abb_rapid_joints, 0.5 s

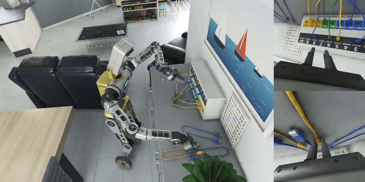R joints 74 36 -84 53 93 -35 -16, 702 -247 958, 63 32 -71, -45 89 0, 15. L joints 119 46 -107 121 49 -70 85, 537 159 1201, 87 0 -50, 0 100 0, 30. Torso joints 473. Base. Camera 636 -969 2114, -31 68 -67, 94 33 -10
T_ROB_R: MoveAbsJ [74.4,35.6,-84.4,53.1,93.3,-35.4,-16.1], vmax, fine, tool0;
T_ROB_R: g_MoveTo 14.8;
T_ROB_L: MoveAbsJ [119.4,46.4,-107.1,121.1,49.4,-70.3,85.4], vmax, fine, tool0;
T_ROB_L: g_MoveTo 29.7;
Set_torso [472.7];
Set_base [0.0,0.0,0.0];

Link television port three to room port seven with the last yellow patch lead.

T_ROB_R: MoveAbsJ [78.8,39.4,-84.8,59.9,89.7,-39.4,-11.3], vmax, fine, tool0;
T_ROB_R: g_MoveTo 0.0;
T_ROB_L: g_MoveTo 54.7;
Set_base [0.0,0.1,0.0];
